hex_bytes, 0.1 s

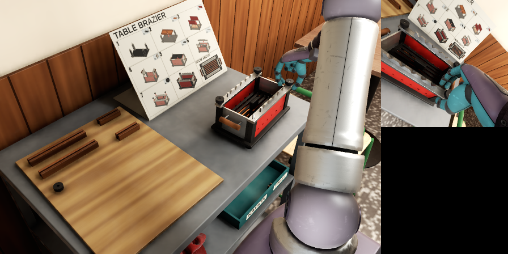R 302 607 911, 0 100 1, -77 -1 63, 29, tips 16 25 124, 24 69 125, 6 69 125, -10 40 66, -22 39 59. Base. Camera 738, 0 65 76, 100 0 0

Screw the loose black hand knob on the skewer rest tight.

73F7F780A800800800B497EB7F4801800800800800800800800800800800800800801803803
